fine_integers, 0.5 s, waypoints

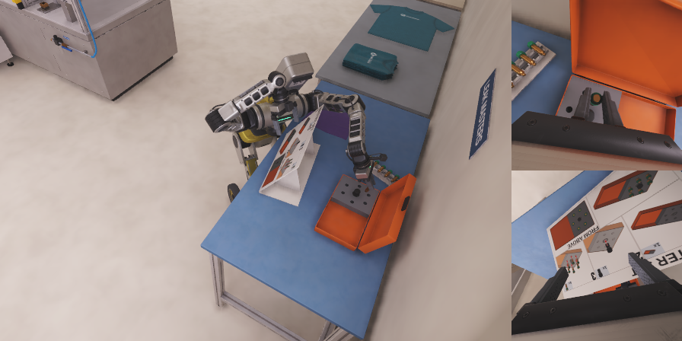R 292 -100 273, 40 16 -90, -37 93 0, 110. L 633 155 131, 45 37 -81, 65 -76 1, 21. Base. Camera 1128 -705 1218, -55 30 -78, 42 90 6
29235,-10039,27312,-5131,26550,1140,11000,63274,15470,13078,-26390,-9771,-8570,2075,0,0,0

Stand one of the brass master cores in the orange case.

29227,-10013,27313,-5136,26550,1150,11000,66057,13707,10143,-26029,-7997,-10542,25,3,-4,-1
